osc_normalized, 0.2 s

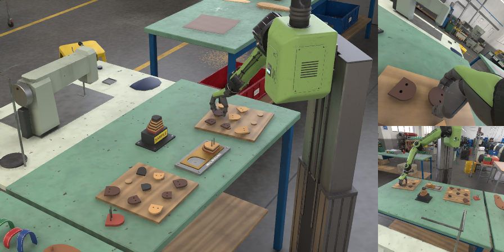R 89 -697 33, 1 -1 -100, 49 -87 1, 42, tips 15 17 124, 23 74 125, 6 75 125, -10 40 61. Base. Camera 767 1537 1283, -20 -85 -49, -97 24 -1

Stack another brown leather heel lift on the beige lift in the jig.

[0.003, -0.001, 0.137, 0.036, 0.037, -0.014, 0.43, 0.000, 0.000, 0.000, 0.000, 0.000, 0.000, 0.000, 0.000, 0.000, 0.000, 0.000, -0.008, 0.000, 0.000, 0.000]
